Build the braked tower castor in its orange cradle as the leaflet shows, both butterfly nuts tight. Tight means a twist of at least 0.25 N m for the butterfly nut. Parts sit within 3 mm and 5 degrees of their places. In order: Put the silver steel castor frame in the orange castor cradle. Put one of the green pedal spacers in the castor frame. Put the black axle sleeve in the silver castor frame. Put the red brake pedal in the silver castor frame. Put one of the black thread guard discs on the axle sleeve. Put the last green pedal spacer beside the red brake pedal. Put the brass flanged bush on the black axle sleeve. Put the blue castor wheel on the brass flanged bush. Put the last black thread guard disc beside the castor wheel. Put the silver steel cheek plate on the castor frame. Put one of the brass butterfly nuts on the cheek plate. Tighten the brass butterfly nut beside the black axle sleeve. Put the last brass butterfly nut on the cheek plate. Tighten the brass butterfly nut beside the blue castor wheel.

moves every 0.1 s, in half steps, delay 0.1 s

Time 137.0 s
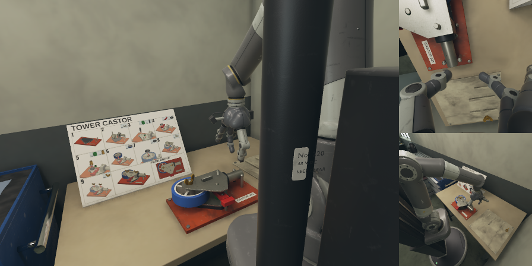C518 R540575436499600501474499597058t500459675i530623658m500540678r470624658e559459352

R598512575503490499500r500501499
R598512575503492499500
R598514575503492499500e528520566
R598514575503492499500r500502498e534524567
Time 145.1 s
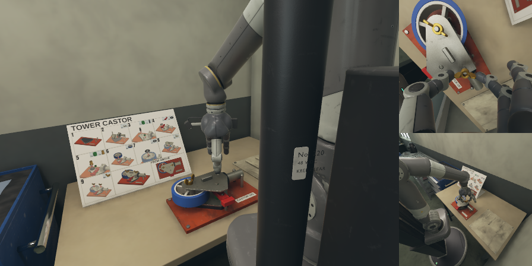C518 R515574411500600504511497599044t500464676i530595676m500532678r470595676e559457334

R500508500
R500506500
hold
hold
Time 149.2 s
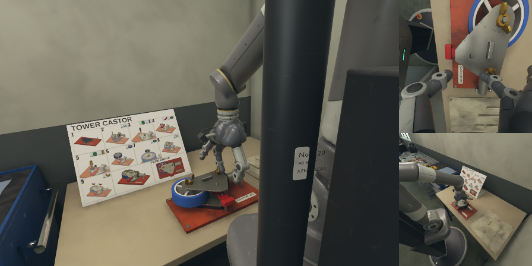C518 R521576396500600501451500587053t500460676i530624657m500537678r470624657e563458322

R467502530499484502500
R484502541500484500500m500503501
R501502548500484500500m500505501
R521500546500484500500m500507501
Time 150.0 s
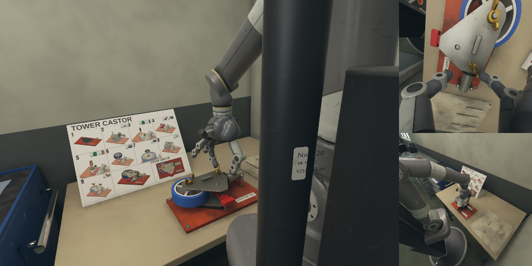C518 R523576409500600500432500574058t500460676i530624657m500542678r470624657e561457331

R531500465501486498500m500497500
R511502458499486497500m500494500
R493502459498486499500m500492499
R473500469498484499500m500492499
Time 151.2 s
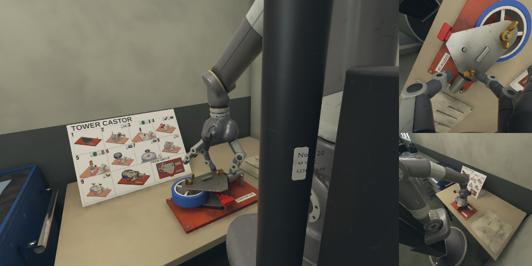C518 R520576410501600500411501546054t500460676i530624657m500538678r470624657e559457335

R548500508502486501500
R543500487502486501500m500498500
R534500471500486500500m500495499
R519502460498486499500m500489499
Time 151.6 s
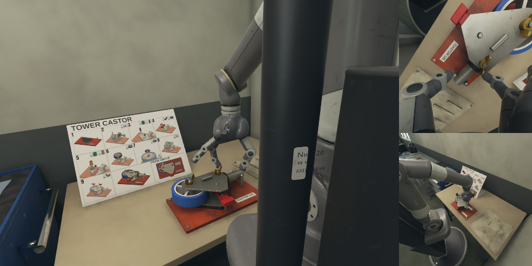C518 R529576411499600501407499536067t500460676i530624657m500551679r470624657e561457330

R502502451498484499500m500482498
R480502450496482498500m500474498
R469502465499482497500m500468497
R460510481495480497500m500467496
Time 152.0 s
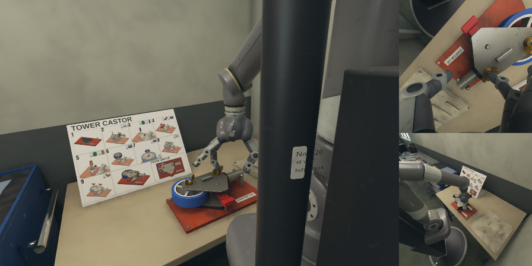C518 R528575407499600503404498528071t500460676i530624657m500554679r470624657e563457325

R455512487493476496500t500503500m500495499
R462512502493474496500t500506499i500499501m500496498r500499501
R474512513493476496500t500510498i500495504m500500499r500496503
R483508511495482497500t500512498i500494505m500496500r500494505
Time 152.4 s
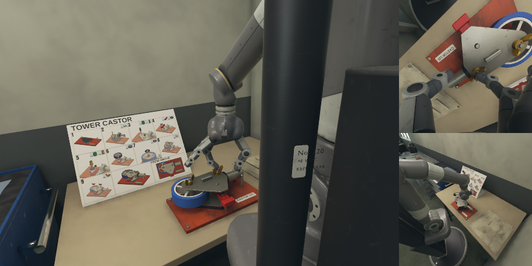C518 R521576410499600501401499517043t500463675i530624657m500530675r470624658e560457334

Rt500498501i500502499m500506504r500502498
Rm500504503
R501500498m500505503
R500502500500500500500t500499500m500501501
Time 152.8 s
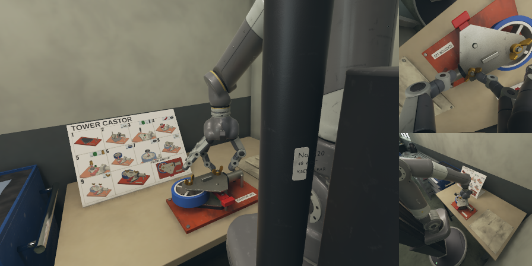C518 R519577410500600500401500511046t500465676i530625657m500535678r470624658e559457335

R490504501t500507499i500499501m500491498r500498502
R481506501t500514497i500495504m500480494r500493506
R481508501t500504501i500501499m500494500r500500499
R486506501t500503501m500498502r500502498
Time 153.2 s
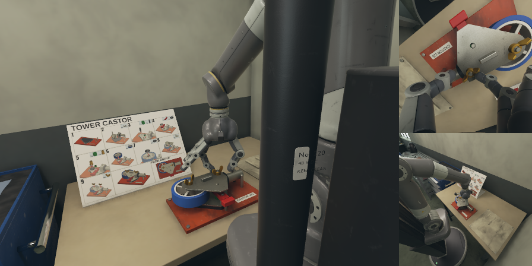C518 R517578411500600500401500511028t500472674i530621660m500524675r470621660e558457338

R491504500t500502502m500501503
R496502500502506501500m500497501
R497500501502542501500t500505500m500495500
R500500500500578500500t500503499m500496499
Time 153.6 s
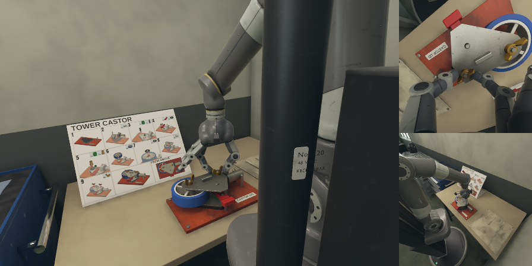C518 R515579411500600500401500517026t500474676i530624657m500524678r470625657e558457338

R502500501500594500500t500510497i500497503m500486495r500495504
R502500501500596500500t500503499i500499500m500495499r500499501
R500500500500596500500t500508497i500497503m500488496r500495504
R500500500500596500500t500504499i500494505m500493498r500493506
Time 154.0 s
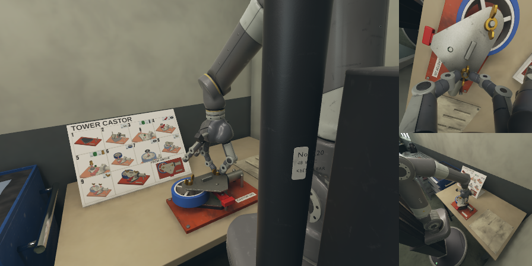C518 R515578411500600500437500578014t500480675i530622659m500517677r470623658e558457339

R500500500500598500500t500502500i500492506m500496499
R503502499500596500500i500494505r500492506
R503502499500596500500t500501500i500498501m500498500r500493505
R501502498502594501500i500501499r500494504
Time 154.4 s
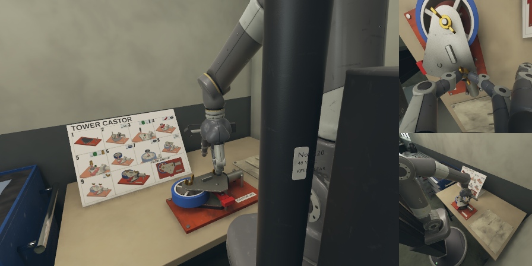C518 R515578411501600500507500600011t500481675i530613667m500515676r470614665e558457339

R500504500502582501500i500501499m500498500r500493505
R500504500499570502500t500501500m500498500
R500504500499564502500t500501500i500505496m500499500r500498501
R500504500500556500500t500501500i500506495m500499500r500502498
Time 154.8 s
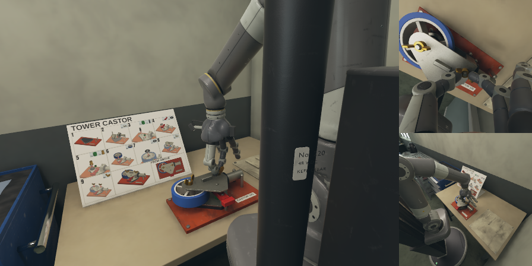C518 R516578411500600500562500579014t500479675i530610669m500517677r470607670e558457338

R500504500500534500500t500501500i500507495m500499500r500504497
R500504500500514500500i500508494r500505496
Rm500497500
Ri500504497m500496499r500502499
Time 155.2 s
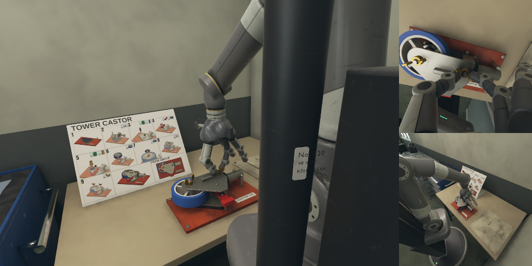C518 R515578411500600501576500565016t500479675i530615666m500518677r470611667e558457338

R500504500498504499500i500502498m500496499r500500501
R500504500498514499500m500497499r500499501
R500504500500528500500r500499500
R500504500500538500500i500498501r500500499
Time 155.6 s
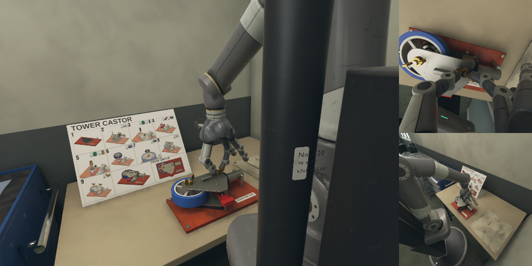C518 R515578411500600500580500561017t500479676i530616664m500519678r470611667e558457338

R500504500500540500500i500496503m500495499r500501499
R502504501500528500500t500503499i500494504m500494498r500499501
Ri500493505m500493498r500496503
Rt500505499i500493504r500494504
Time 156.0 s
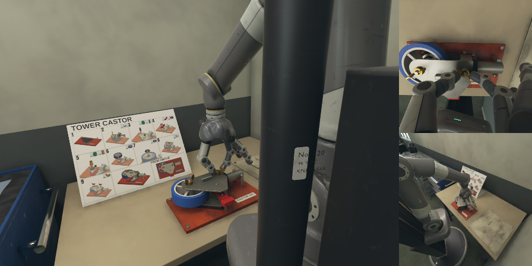C518 R515578411500600501590499544018t500478676i530612667m500519678r470611667e558457338

Ri500493504m500492498r500493505
R500504500497502501500i500495503r500493504
R500502500498482499500t500503499i500502499m500495499r500501499
R502498501500464500500t500500499i500512492m500499500r500513491
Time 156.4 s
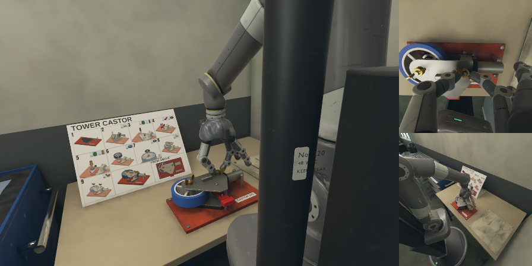C518 R515578411500600500588500547017t500479676i530605671m500519678r470604672e558457338

R500478500500472500500t500497500i500516489m500503500r500519487
R500454500t500495500i500515488m500506500r500517487
R500430500500500500500t500486500i500510492m500515500
R502418501t500480500m500520500
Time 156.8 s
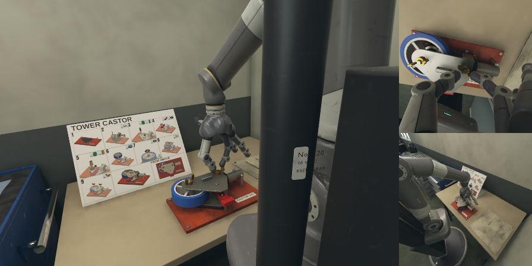C518 R515571411500600500579500561023t500476676i530621660m500522678r470622659e559457333

R502414501t500475500m500525500
R500418500t500479500m500520500
R499428502m500512500
R499440502t500493500
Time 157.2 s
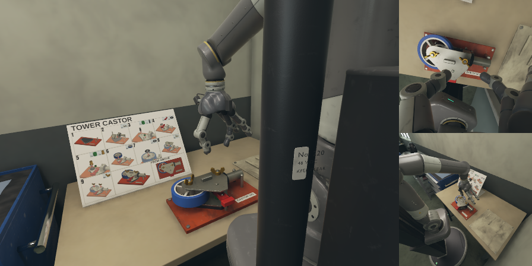C518 R515553411500600501580500561072t500452676i530625657m500547678r470624657e561457326

R499454502
R500468500
R500484500
R500494500
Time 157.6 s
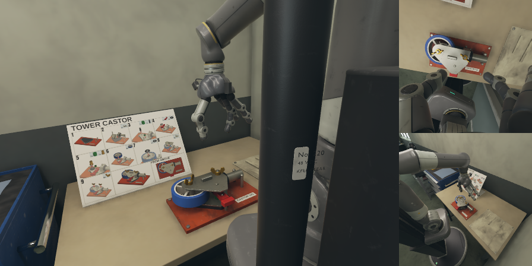C518 R515543411500600501579500561079t500448676i530625657m500550678r470624657e562457325

hold
hold
hold
hold
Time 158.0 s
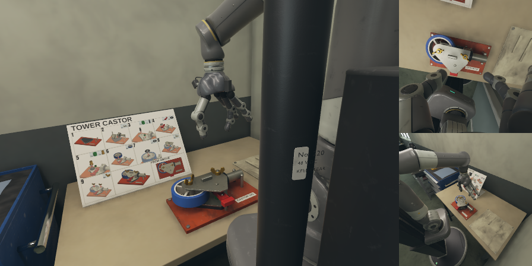C518 R515543411500600500579500561079t500448676i530625657m500550678r470624657e562457325

hold
hold
hold
hold
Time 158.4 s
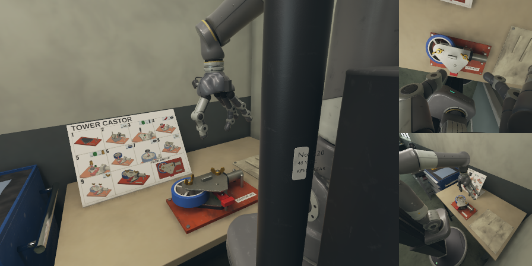C518 R515543411500600500579500561079t500448676i530625657m500550678r470624657e562457325

done
